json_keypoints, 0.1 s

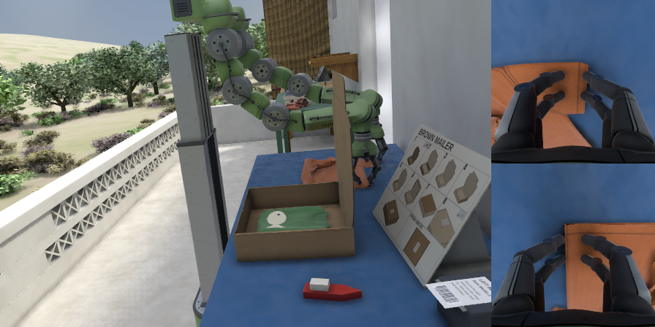R 545 -215 24, 0 0 -100, -100 0 0, 25, tips 19 -20 147, 18 20 146, -18 20 147, -18 -20 147. L 624 64 21, 0 0 -100, 83 -56 0, 26, tips 18 21 147, 18 -21 147, -18 -21 146, -18 21 146. Base. Camera 337 -1742 544, -14 95 -26, 99 12 -12
{"right": {"points": [546.0, -215.1, 143.6, 567.8, -215.3, 23.6, 523.2, -215.3, 23.7], "thumb": [18.8, -20.3, 146.6], "index": [18.4, 20.3, 146.4], "middle": [-18.4, 20.1, 146.5], "ring": [-18.4, -19.9, 146.6]}, "left": {"points": [623.8, 64.1, 140.8, 643.0, 51.1, 20.8, 604.9, 76.6, 20.7], "thumb": [18.5, 21.0, 146.6], "index": [18.4, -20.8, 146.7], "middle": [-18.4, -21.1, 146.3], "ring": [-18.4, 20.6, 146.5]}, "base": [0.0, 0.0, 0.000]}

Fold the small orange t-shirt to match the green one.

{"right": {"points": [546.6, -215.3, 137.0, 568.6, -215.5, 16.9, 524.3, -215.5, 17.0], "thumb": [18.8, -20.8, 147.3], "index": [18.4, 20.8, 147.0], "middle": [-18.4, 20.2, 146.1], "ring": [-18.4, -20.7, 146.8]}, "left": {"points": [624.1, 64.1, 136.0, 643.0, 51.3, 16.0, 605.2, 76.6, 16.0], "index": [18.4, -20.5, 146.7], "middle": [-18.4, -21.2, 146.2], "ring": [-18.4, 20.7, 146.4]}}
